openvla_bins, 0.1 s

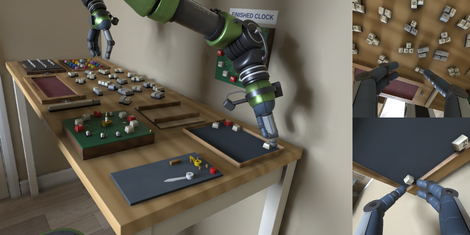R 231 44 669, 37 81 46, 5 -51 86, 22, tips 0 -20 145, 12 20 146, -12 19 146. L -278 -239 1030, -6 93 37, 77 27 -58, 50, tips 0 34 145, 12 -34 146, -12 -33 147. Base. Camera 1129, 6 -93 -37

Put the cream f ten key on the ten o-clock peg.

128 130 129 128 128 128 31 128 129 128 128 128 128 128 128 128 128 128 128 128 128 128 101 128 128 128 128 128 128 128 128 128 128 128 128
